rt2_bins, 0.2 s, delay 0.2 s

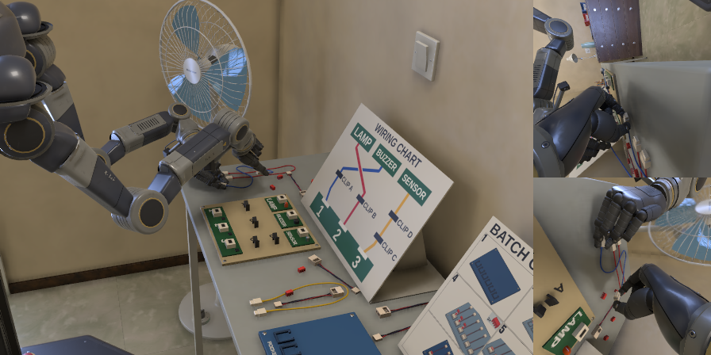R 617 89 68, 66 -2 -75, -16 97 -17, 4, tips 15 33 125, 16 58 126, 7 45 65, -10 42 58, -22 41 52. L 522 141 14, 71 -39 -58, 48 88 0, 2, tips 15 -35 124, 16 -60 126, 6 -44 66, -9 -40 58, -21 -40 53. Base. Camera 210 -1248 814, 26 84 -48, 96 -30 1

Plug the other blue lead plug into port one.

0 111 129 132 140 129 119 255 128 128 128 128 128 128 128 128 128 128 128 128 128 128 128 124 143 148 130 131 153 254 128 131 130 128 125 130 128 127 127 127 127 128 128 128 128 128 128 128
